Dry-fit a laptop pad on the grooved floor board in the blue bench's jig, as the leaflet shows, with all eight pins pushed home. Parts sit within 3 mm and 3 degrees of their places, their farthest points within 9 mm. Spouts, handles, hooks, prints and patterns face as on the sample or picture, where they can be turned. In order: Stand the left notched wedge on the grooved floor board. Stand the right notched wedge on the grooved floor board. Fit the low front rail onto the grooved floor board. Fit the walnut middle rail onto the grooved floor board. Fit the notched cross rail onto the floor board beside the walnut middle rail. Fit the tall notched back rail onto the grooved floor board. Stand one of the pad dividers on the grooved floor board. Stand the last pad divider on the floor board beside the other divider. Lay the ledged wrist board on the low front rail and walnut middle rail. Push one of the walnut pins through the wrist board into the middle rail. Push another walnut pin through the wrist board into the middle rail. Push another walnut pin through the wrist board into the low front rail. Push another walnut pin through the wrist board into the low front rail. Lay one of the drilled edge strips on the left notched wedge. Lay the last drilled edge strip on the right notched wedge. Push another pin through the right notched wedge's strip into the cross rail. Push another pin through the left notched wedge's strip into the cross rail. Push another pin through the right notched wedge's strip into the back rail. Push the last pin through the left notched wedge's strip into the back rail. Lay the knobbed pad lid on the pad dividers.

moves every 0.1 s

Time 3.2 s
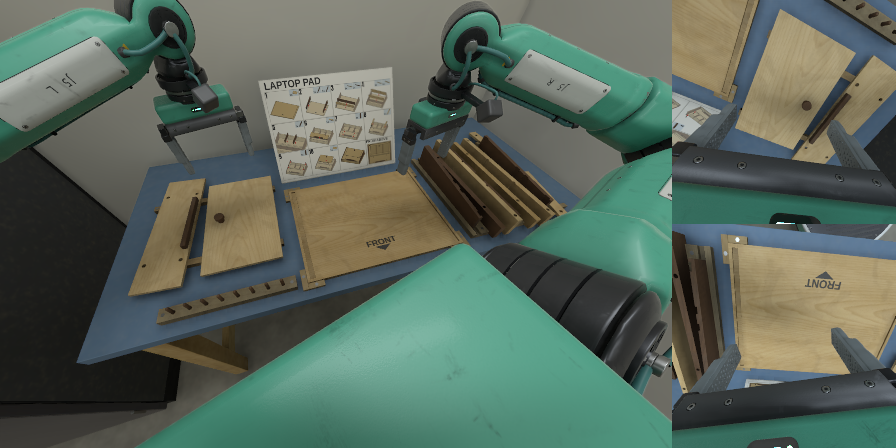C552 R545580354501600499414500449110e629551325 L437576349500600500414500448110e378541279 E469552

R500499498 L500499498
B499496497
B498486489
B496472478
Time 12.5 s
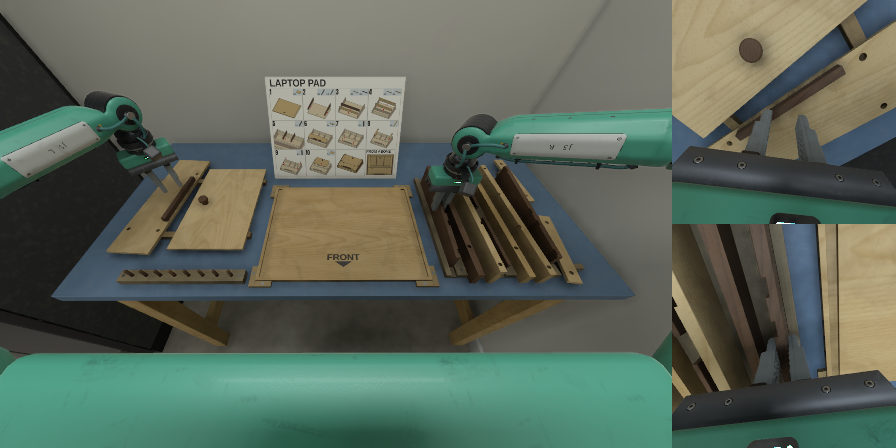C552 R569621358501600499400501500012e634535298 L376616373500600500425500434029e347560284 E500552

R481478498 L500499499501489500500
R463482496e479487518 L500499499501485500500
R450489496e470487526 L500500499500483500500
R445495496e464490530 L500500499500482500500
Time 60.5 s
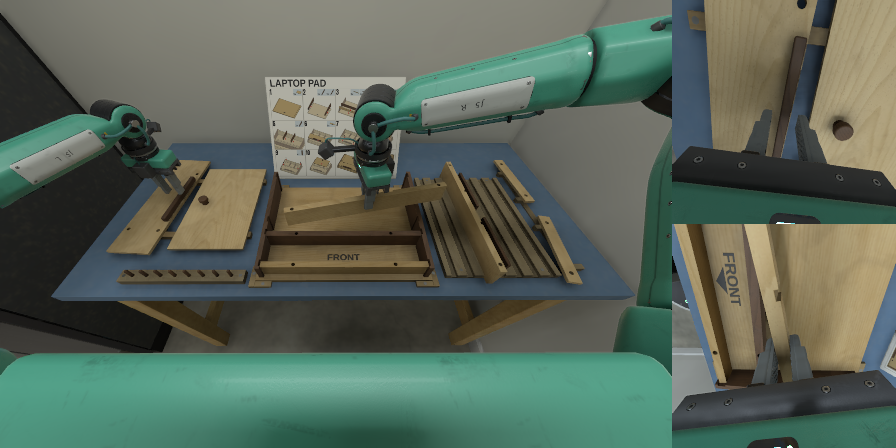C552 R512603345503600499484501599015e597520320 L376620373500600500600500493029e347562284 E500552

R461501495501515500500e462497513
R476506497501510501500e475501509
R490509498500504501500
R499507499
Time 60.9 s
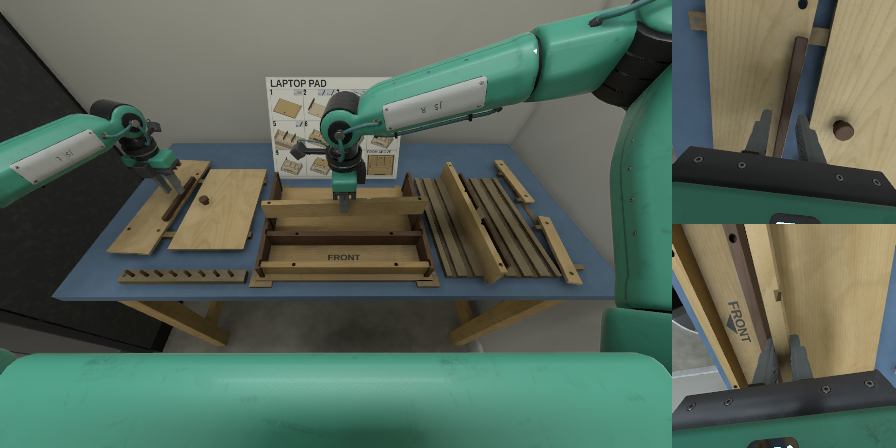C552 R501606343503600499499501600015e586519324 L377621373500600500600500494029e347562284 E500552

R501504499
R501500499
hold
hold
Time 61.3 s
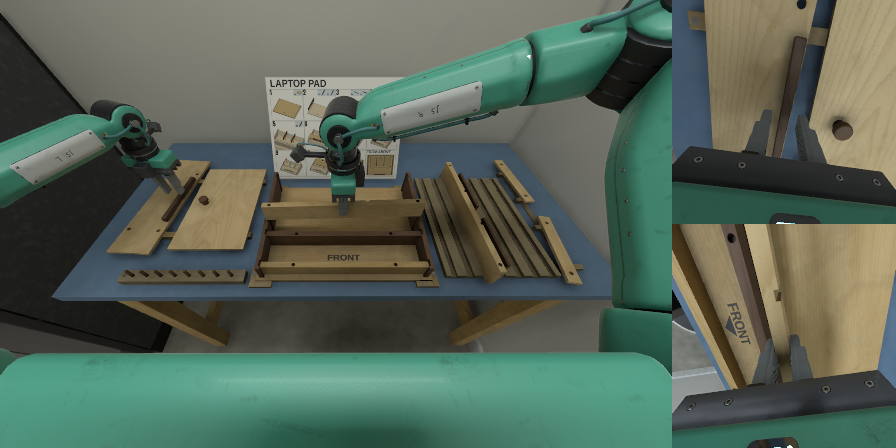C552 R501608343503600499499501600015e585520324 L376621373500600500600500493029e347562284 E500552

hold
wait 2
R502499498
R503499498
hold
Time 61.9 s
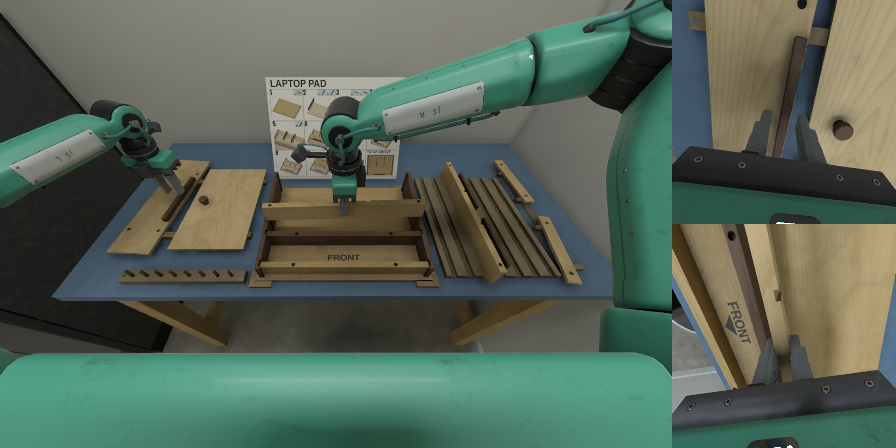C552 R501608343503600499499501600015e586520324 L376621373500600500600500493029e347562284 E500552

hold
hold
R500500499
R500501499
R501504499500501500500
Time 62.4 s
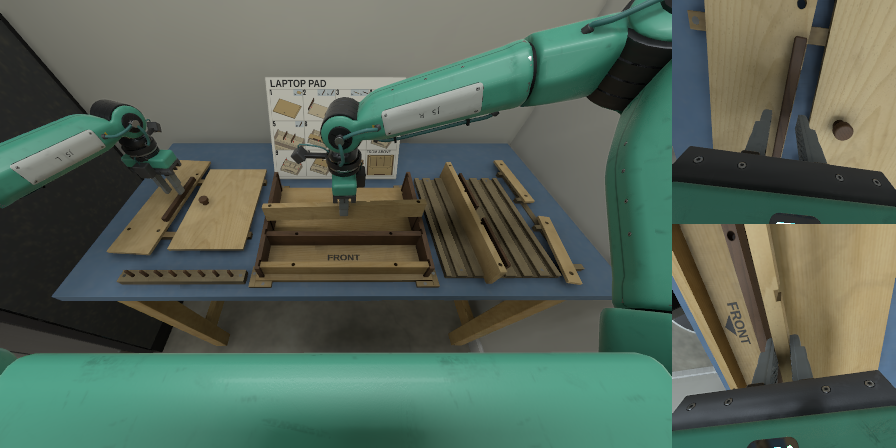C552 R501608343503600499499501600015e585520324 L376621373500600500600500493029e347562284 E500552

R501506499
R501507499
R501507499
R501507499
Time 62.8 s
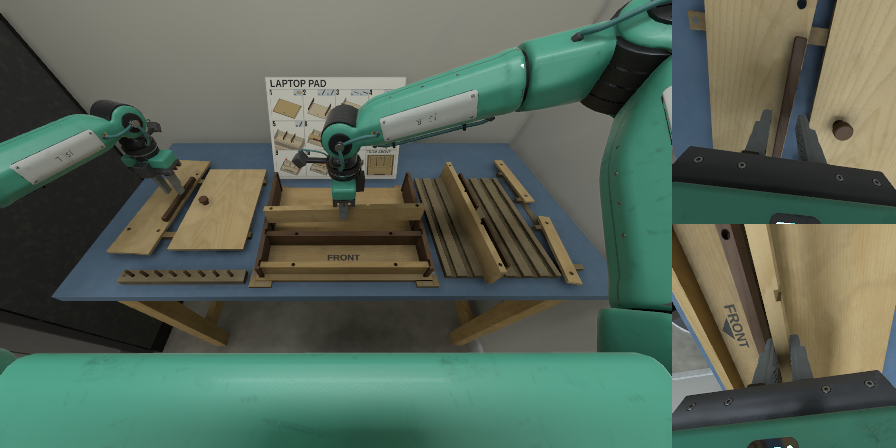C552 R501611343503600499500501600015e585522325 L376621373500600500600500493029e347562284 E500552

R501506499
R501503499
hold
hold
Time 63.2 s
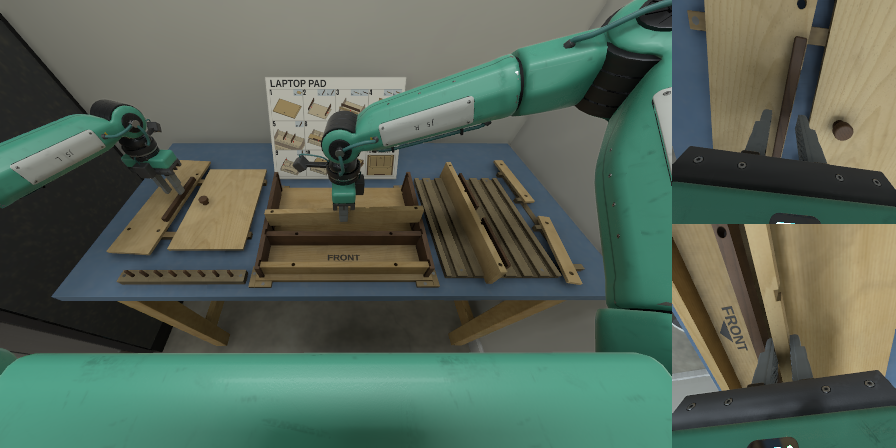C552 R501614343503600499500501600015e585523326 L376621373500600500600500493029e347562284 E500552

hold
R501503499500500502500
R501509499500500503500
R502513499
R501515499500500501500
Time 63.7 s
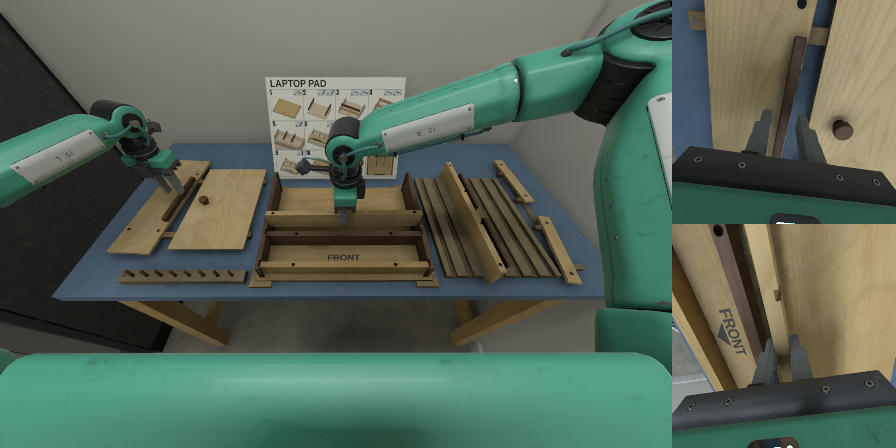C552 R501616343501600499500501600015e586526326 L376620373500600500600500493029e347562284 E500552

R500516499
R501515498
R501512499
R501508499
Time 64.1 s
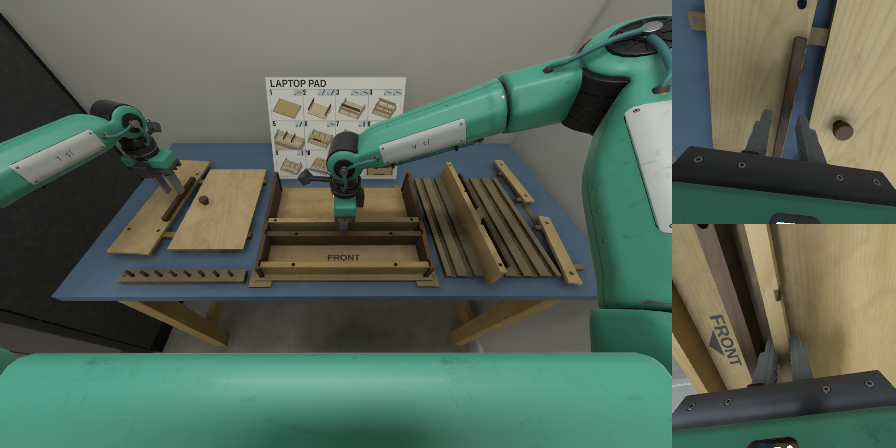C552 R501623343500600499500501600015e585530328 L376621373500600500600500493029e347562284 E500552

hold
hold
hold
R502501499500500500510
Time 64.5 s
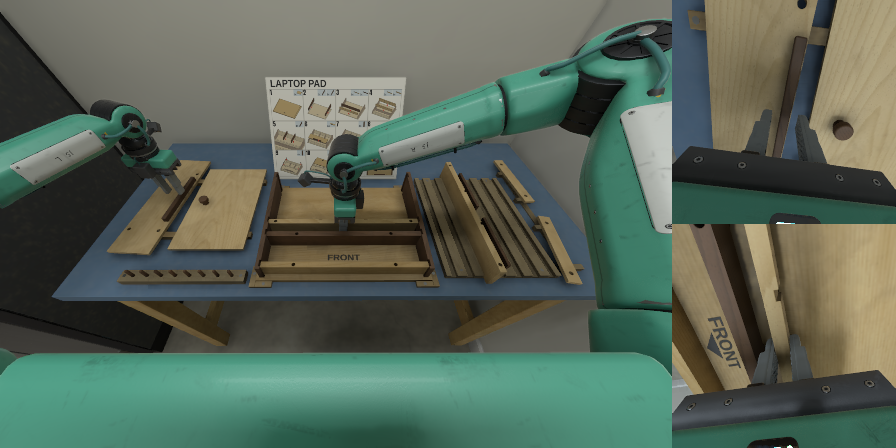C552 R501625343500600499500501600016e585530328 L376621373500600500600500493029e347562284 E500552

R502501499500500500509e497498500
Re497498500
hold
R500493499
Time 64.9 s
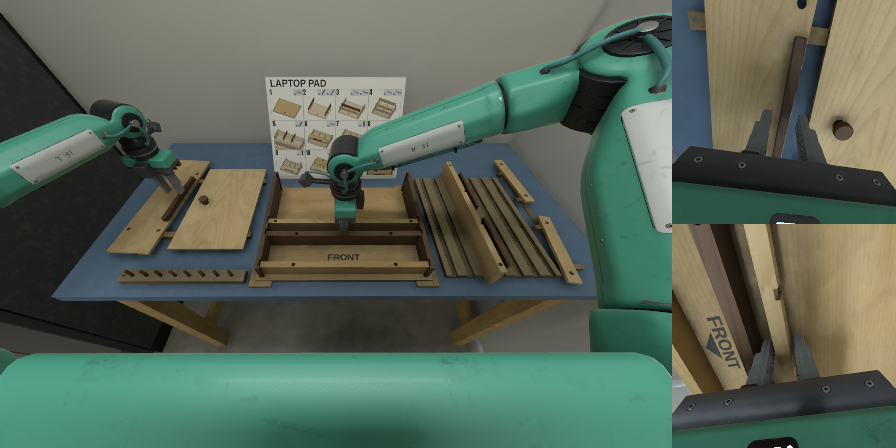C552 R501625343500600499500501600024e585529328 L376620373500600500600500493029e347562284 E500552

R501485499
R509477500500496500503
R521473501500490500500
R531477502500484500500
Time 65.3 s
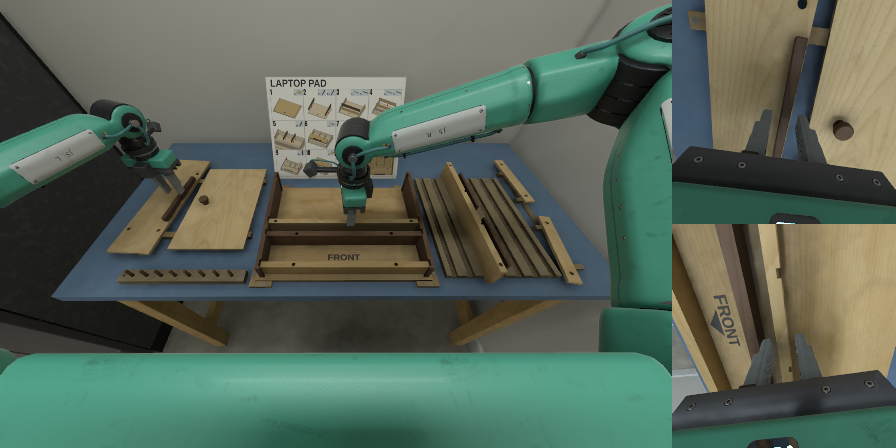C552 R505617344500600499493501600027e590525325 L376620373500600500600500493029e347562284 E500552

R536486503500482500500
R538495504500481500500
R539498505500481500500e532505486
R539498504500480500500e530504485
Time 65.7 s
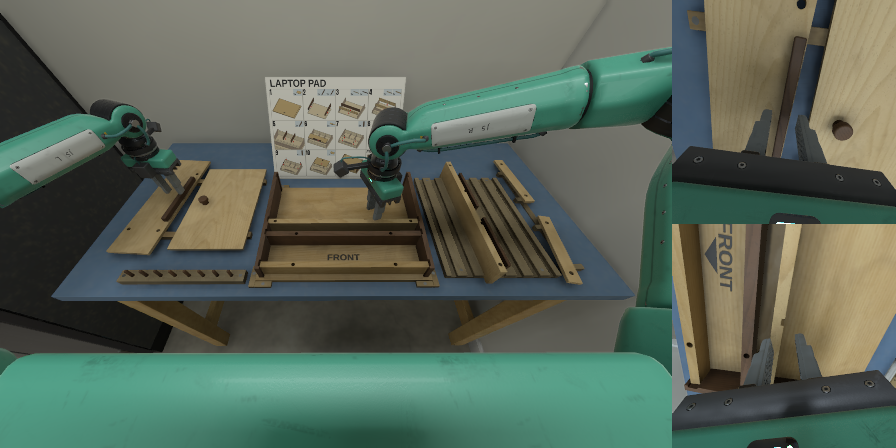C552 R521613346500600499466501594027e605526318 L376620373500600500600500493029e347562284 E500552

R538497504500480500500
R538497504500481500500
R539498504500481500500
R539497504500480500500
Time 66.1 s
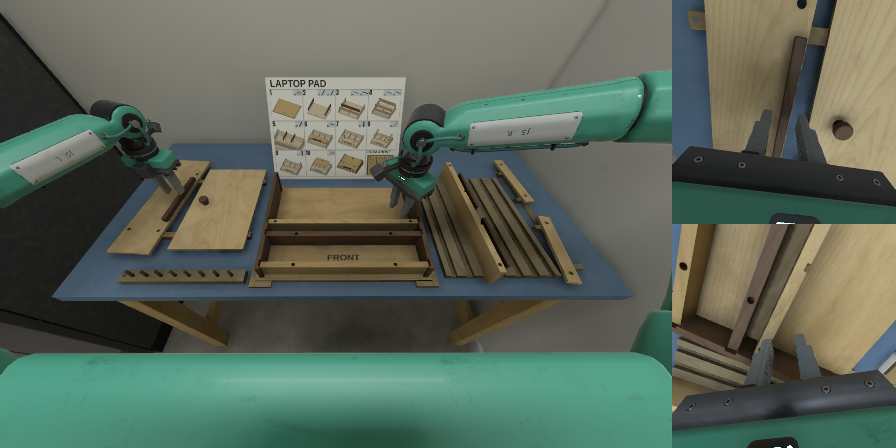C552 R539613348500600499437501578027e619529311 L376621373500600500600500493029e347562284 E500552

R538497504500480499500e525505481
R538497504501481499500e524505480
R538497504500481500500e523507480
R538498504500480500500e522508480
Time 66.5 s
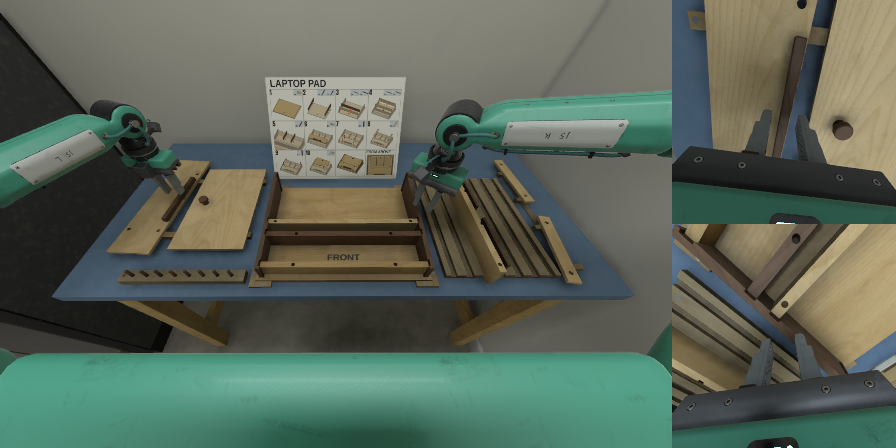C552 R555611351500600499418500557027e630532301 L376620373500600500600500493029e347562284 E500552

R538498504500480500500e519508481
R538497504500481500500e518508481
R538497504500481500500e517508481
R538497504500480499500e515507482
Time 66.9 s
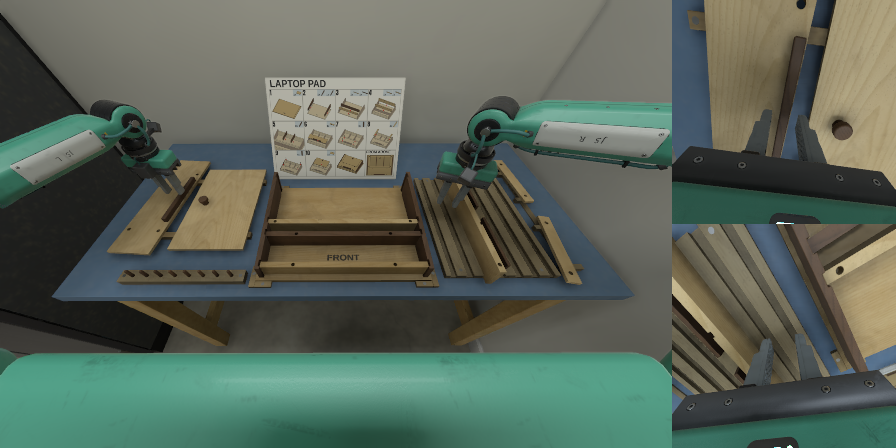C552 R571611353500600499405500531027e638535292 L376620373500600500600500493029e347562284 E500552

R538497504500480499500e514507482
R536497505501481500500e512508484
R534499504501483500500e511508485
R527503503500487500500e507505490
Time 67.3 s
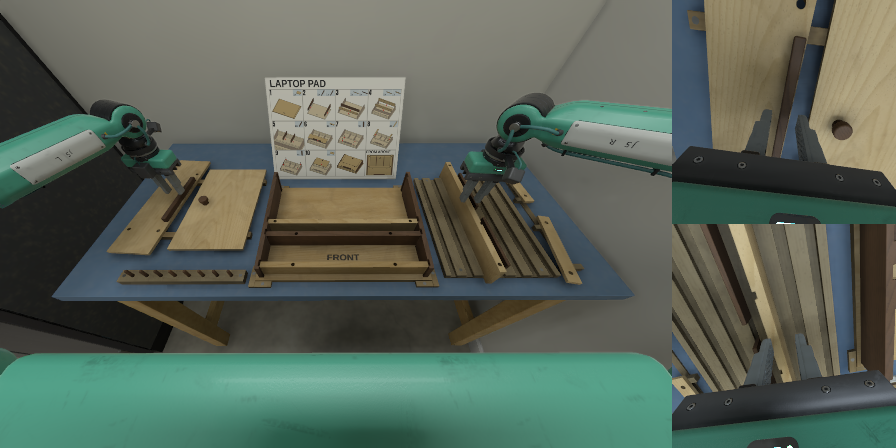C552 R586610355500600500400500505027e644539284 L376620373500600500600500493029e347562284 E500552

R515508501500492499500e502505498
R505509500e500504502
R501505499500499500500
hold
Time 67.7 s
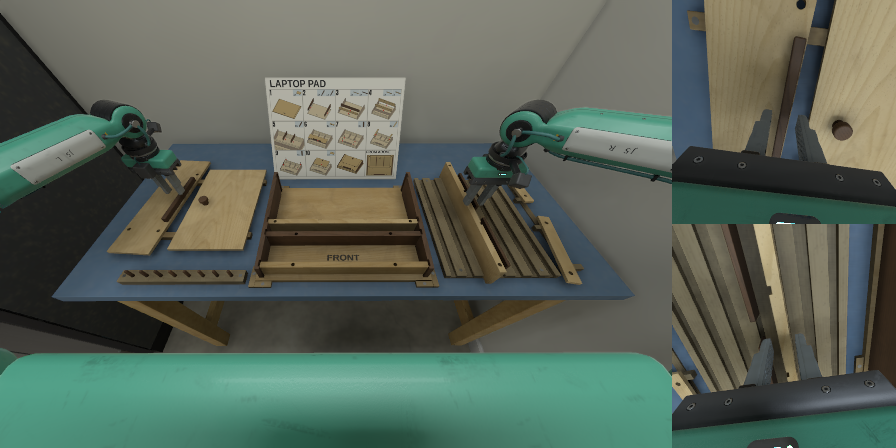C552 R589613355500600499400500499027e646540283 L376621373500600500600500493029e347562284 E500552

hold
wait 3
R499499499
hold
hold
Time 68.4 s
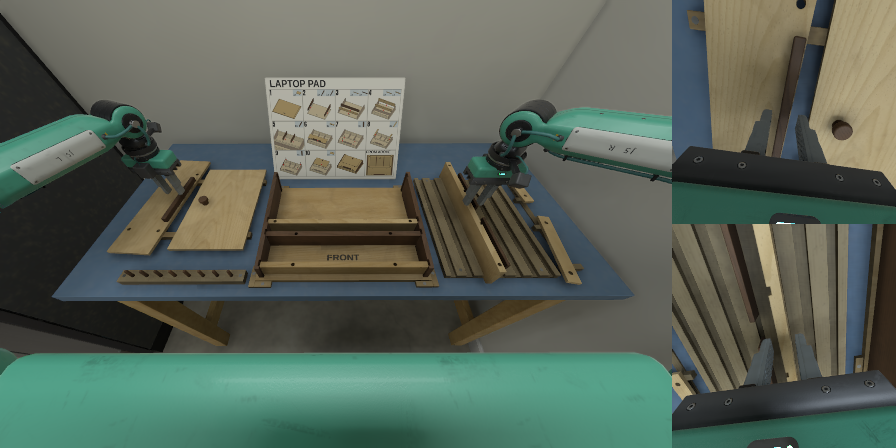C552 R589613355500600499400500499027e645540283 L376621373500600500600500493029e347562284 E500552

hold
R500505499
R500511499
R500516499
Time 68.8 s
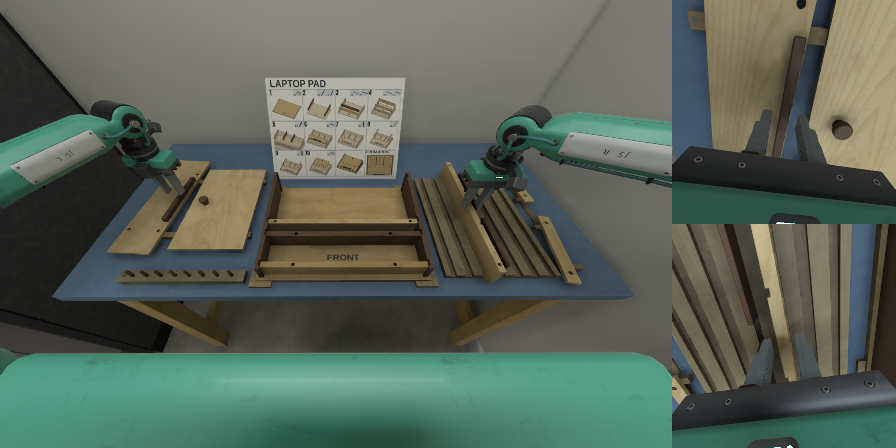C552 R589617355500600499400500499027e645541283 L376621373500600500600500493029e347562284 E500552

R500518499
R500516499
R501511499
hold
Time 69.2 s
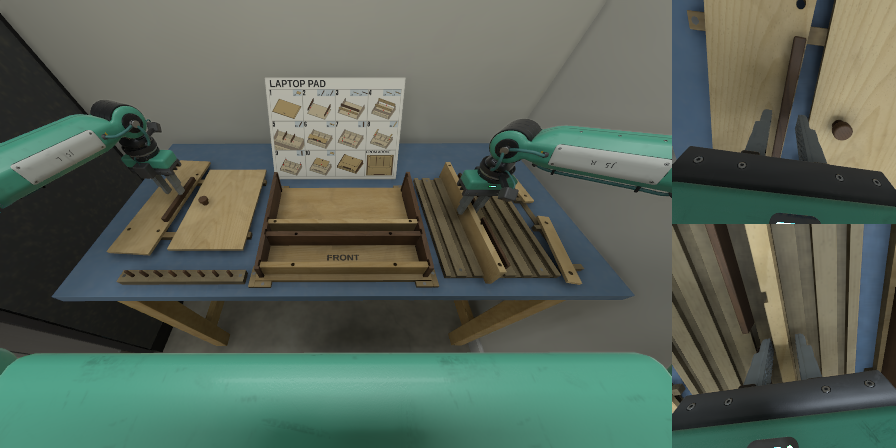C552 R589623355500600499400500499027e645544284 L376621373500600500600500493029e347562284 E500552

R500501499
hold
R500499499500500500473
hold
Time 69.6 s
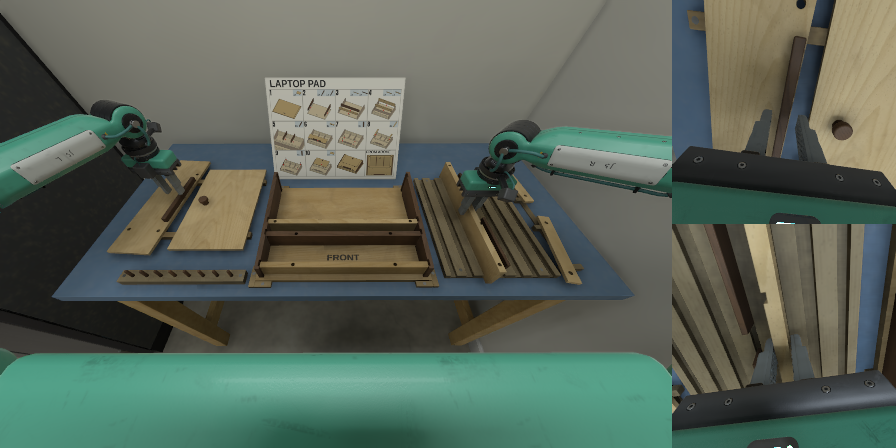C552 R589623355500600499400500499015e645544284 L376621373500600500600500493029e347562284 E500552

hold
hold
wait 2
R500490499
R499479499500501500500
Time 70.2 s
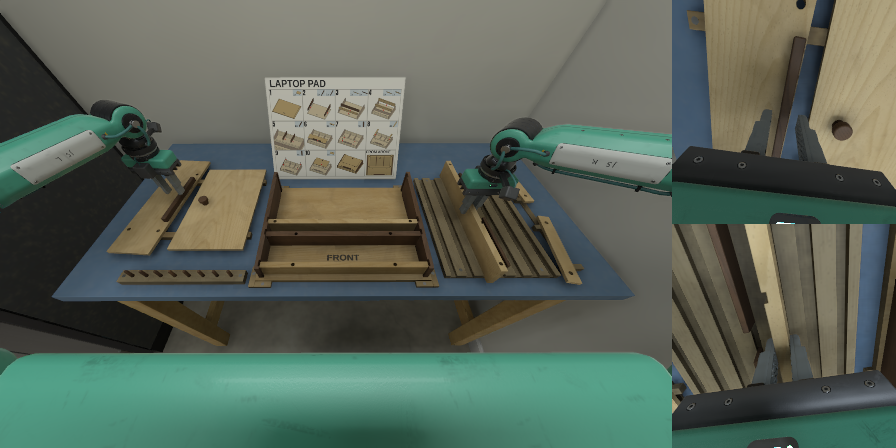C552 R588621355500600499400500500015e645544284 L376621373500600500600500493029e347562284 E500552

R494465501501503500500e496487502
R488457503500506500500e492480506
R477462506500511500500
R468476509500516499500
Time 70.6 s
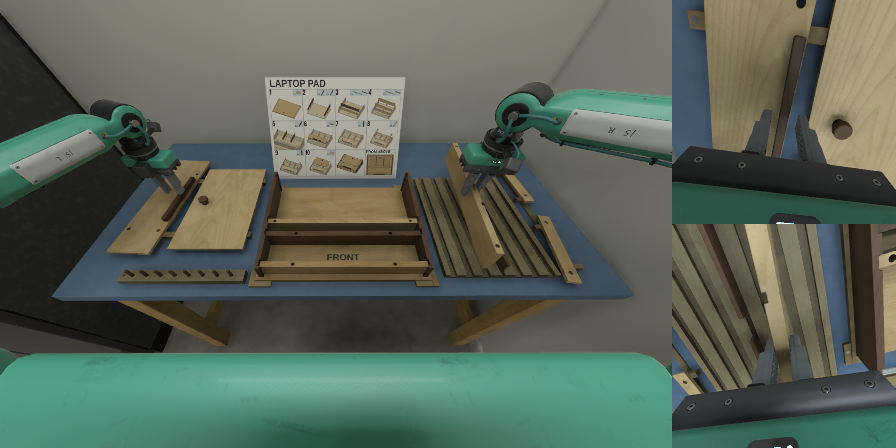C552 R581606358500600499401500513015e643537286 L376620373500600500600500493029e347562284 E500552

R464488511500518499500
R464493511500518500500
R464495510501518500500
R464495510501518500500e474489526
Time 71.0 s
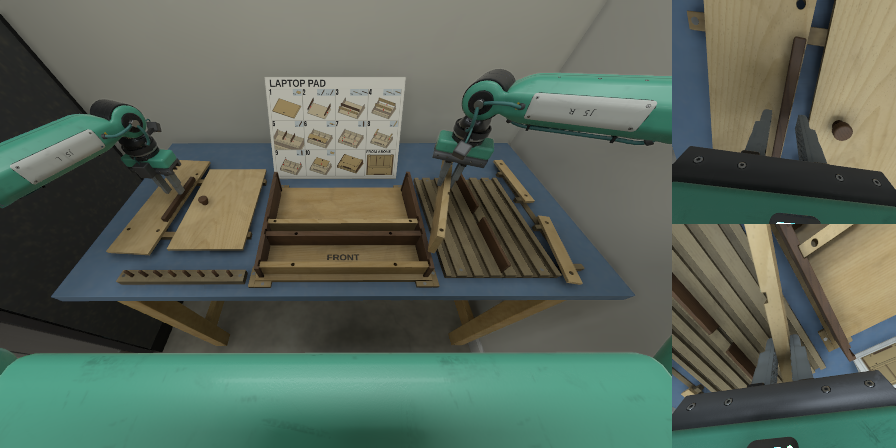C552 R568603362501600499407501536015e633532297 L376620373500600500600500493029e347562284 E500552

R464495510501518500500e472487525
R464494511500519500500
R464495510500519500500
R465495510501518500500
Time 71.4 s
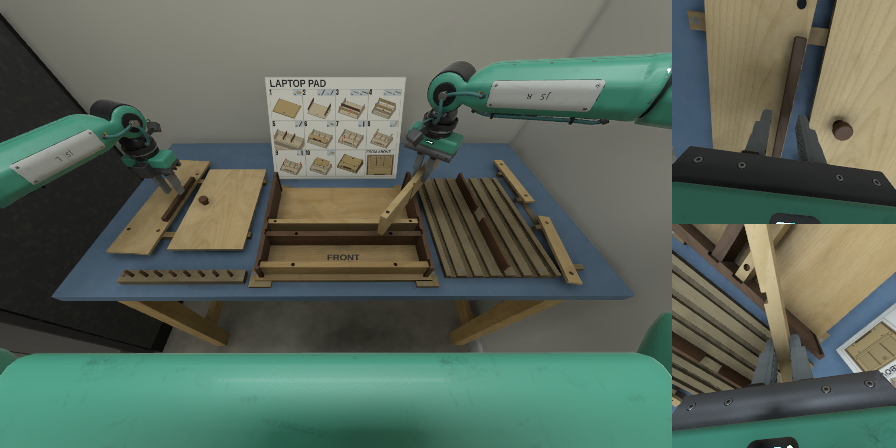C552 R550602367501600499423502564015e621527307 L376620373500600500600500493029e347562284 E500552

R465495510501518500500
R464494510501518500500
R464495510501518500500e465493520
R465495510500518500500e465493518
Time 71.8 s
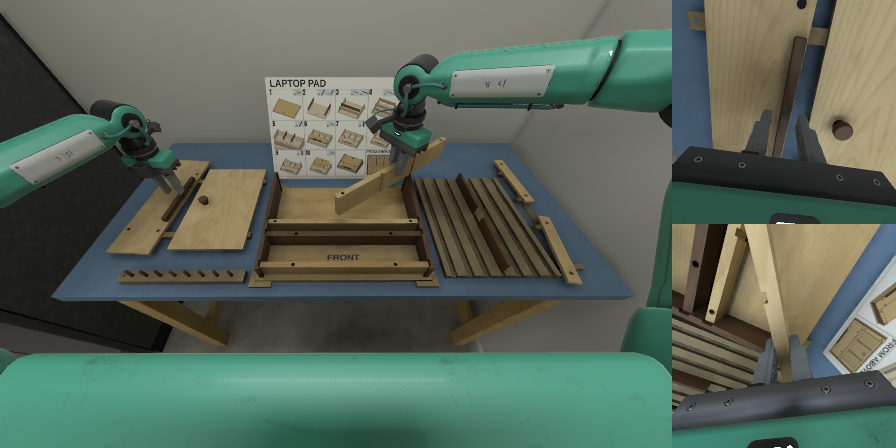C552 R534600372502600499443502582015e608525316 L376620373500600500600500493029e347562284 E500552

R465495511500518500500
R465495511501518500500
R465495510501518499500
R465495510501518500500
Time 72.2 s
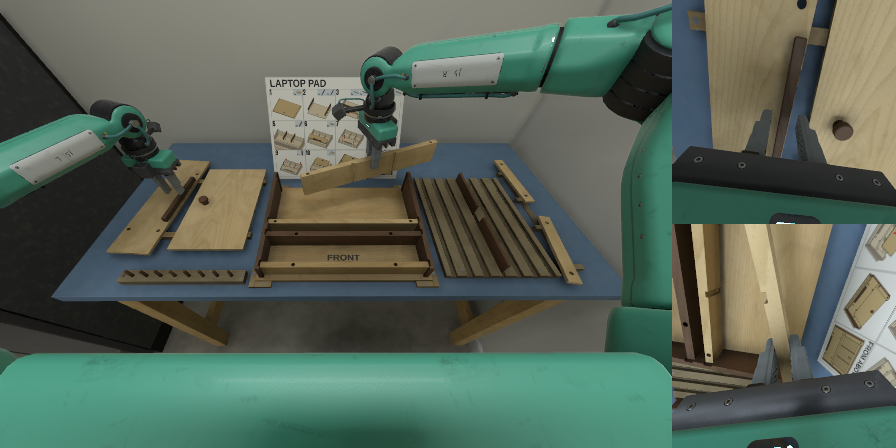C552 R519599377503600499468502595015e593523322 L376620372500600500600500493029e347562284 E500552

R465495510501518500500
R466495510501518500500e461499511
R468495509501517500500e462499509
R472497508501514500500e467502507
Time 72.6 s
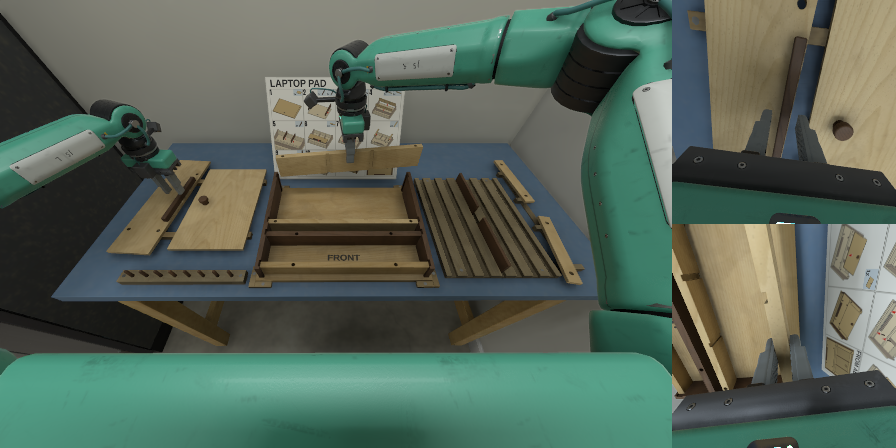C552 R504597382503600499494501600015e578522326 L376621372500600500600500493029e347562284 E500552

R483504505501509500500
R493509502
R499507500500501500500
R501502499
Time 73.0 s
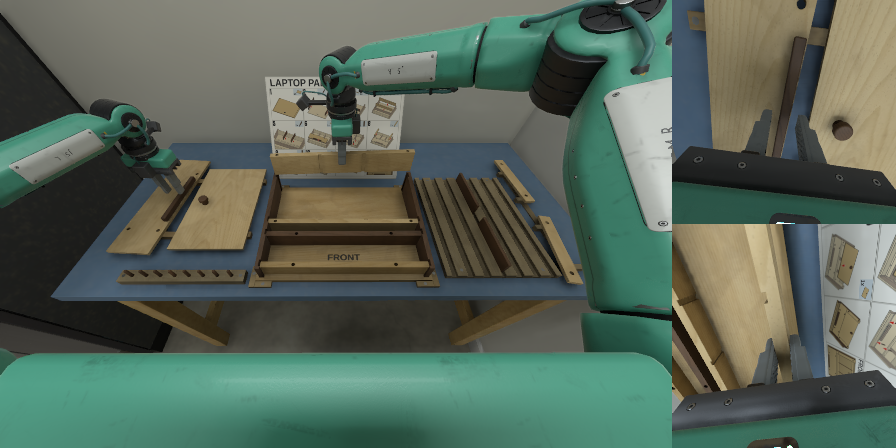C552 R500601383503600499500501600015e572523328 L376620372500600500600500493029e347562284 E500552

hold
R501499498
hold
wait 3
R502498499
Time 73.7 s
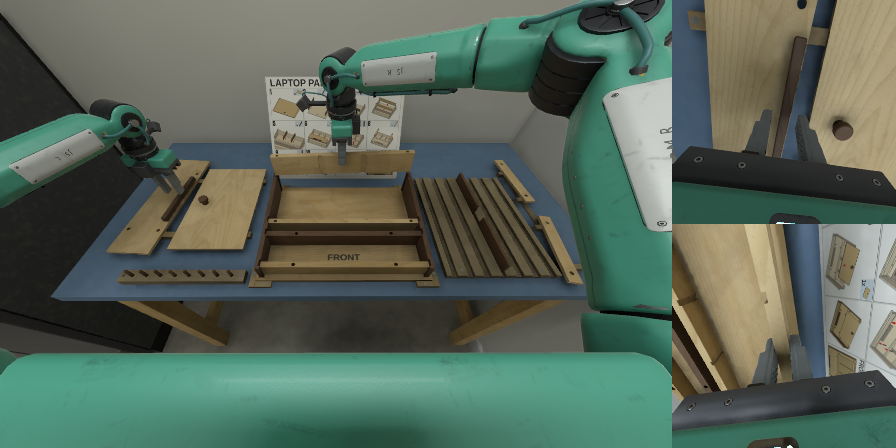C552 R500601383503600499500501600015e572524328 L376620372500600500600500493029e347562284 E500552

hold
R502498498
hold
hold
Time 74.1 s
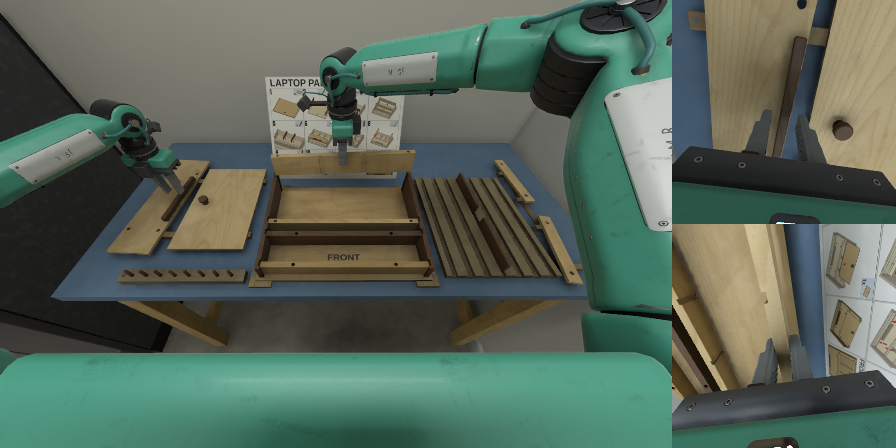C552 R501601383503600499500501600015e573524328 L376620372500600500600500493029e347562284 E500552

R501498499
R501499499
R501500499
R501502499
R501505499
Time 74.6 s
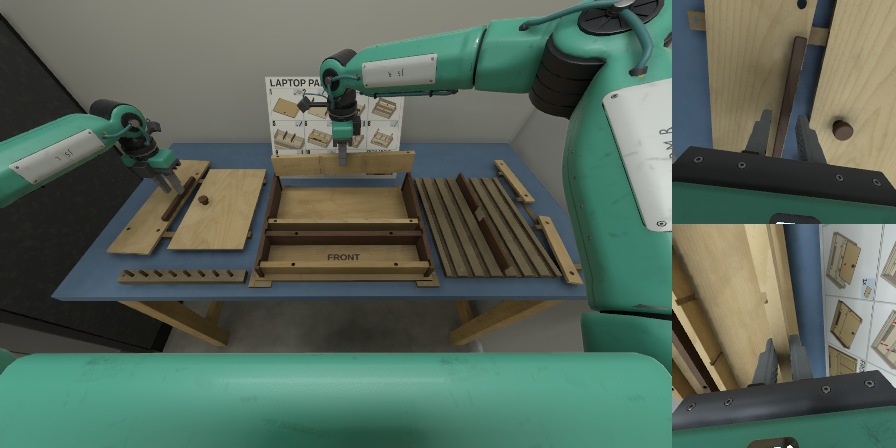C552 R501602383503600499500501600015e573524328 L376620372500600500600500493029e347562284 E500552

R501507499
R501507499
R501506499
R501506498
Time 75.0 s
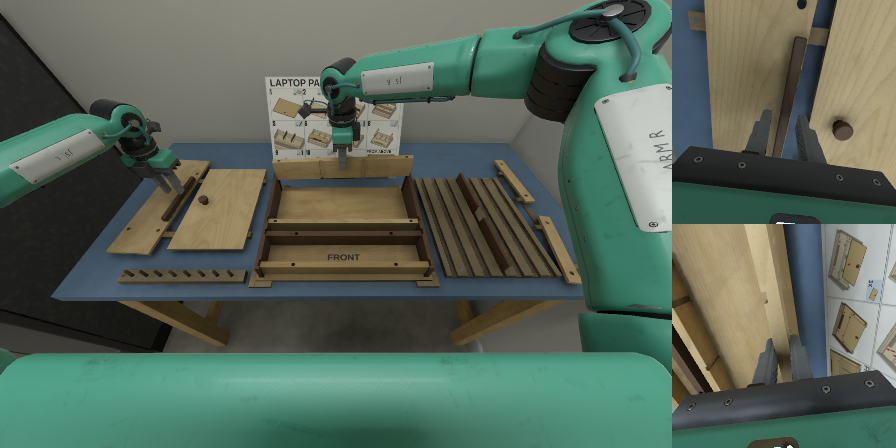C552 R501605383503600499500501600015e573526329 L376620372500600500600500493029e347562284 E500552

R501504498
hold
hold
hold
R502503499500500502500
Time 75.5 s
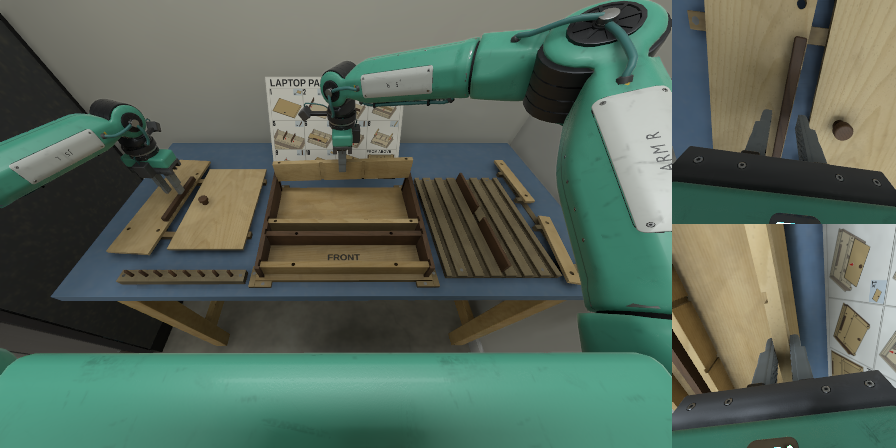C552 R501607383503600499500501600015e573527329 L376620372500600500600500493029e347562284 E500552

R502509499500500503500
R502513499500500503500
R501514499
R501515498
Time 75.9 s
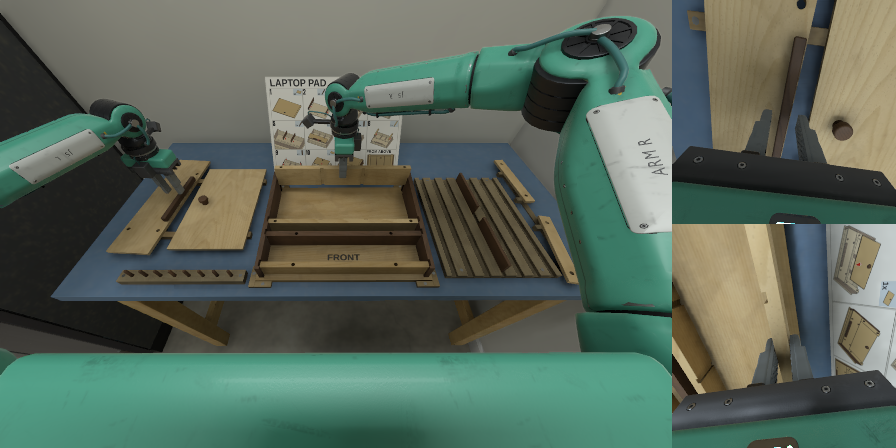C552 R501613383500600499500501600015e575530330 L376620372500600500600500493029e347562284 E500552

R500516498
R501516499
R501514499
R501511499
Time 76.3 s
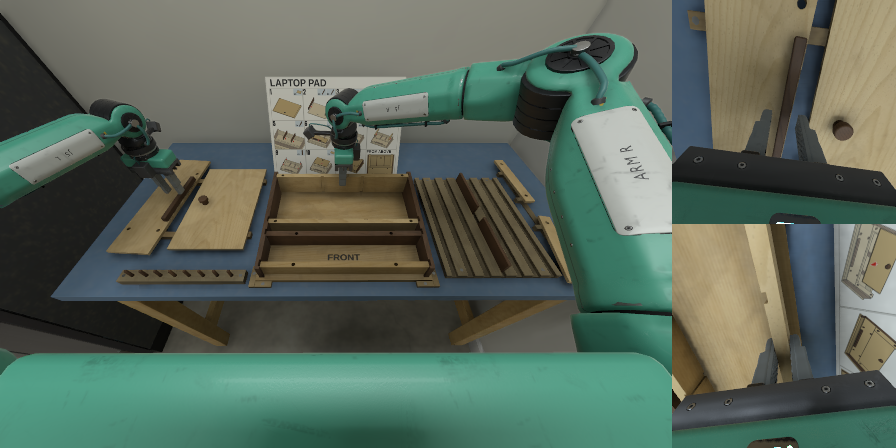C552 R501620382500600499500501600015e574534331 L376620372500600500600500493029e347562284 E500552

R501507499
hold
hold
hold
R501500499499500500510
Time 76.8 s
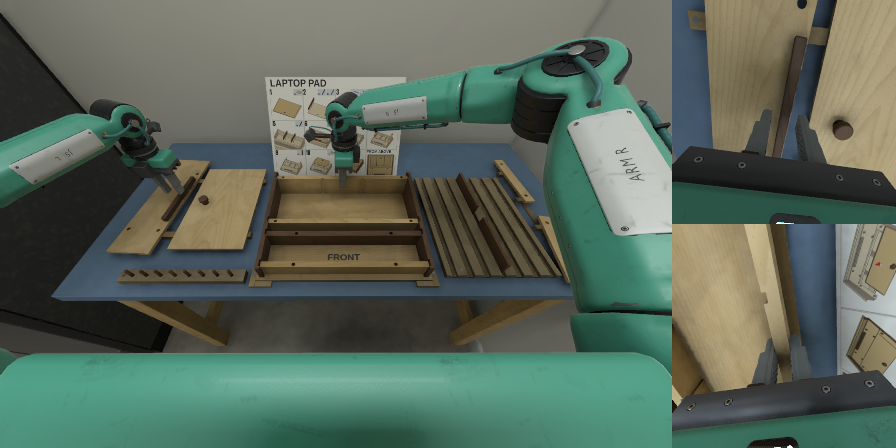C552 R501621383500600499500501600015e574535332 L376620373500600500600500493029e347562284 E500552

R501500499499500500509
R501500498500500500500
hold
R501497499e497498500
